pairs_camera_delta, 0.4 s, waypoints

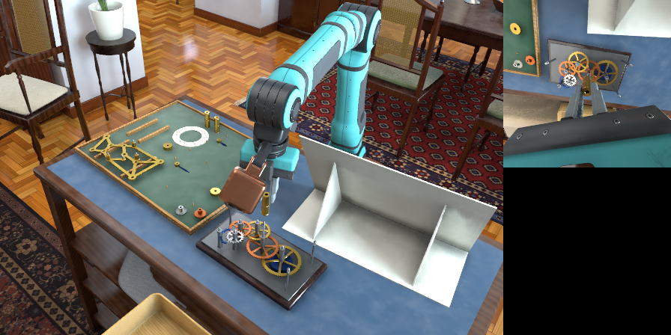R 32 59 954, -4 79 61, 95 21 -21, 15. Base. Camera 820, 3 -79 -61

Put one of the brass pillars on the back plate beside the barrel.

position x=+42 y=+70 z=-73 rotation rx=-0.2 ry=+0.1 rz=-0.2 grip=-15 | base forward=+0 left=+0 turn_left=+0.0
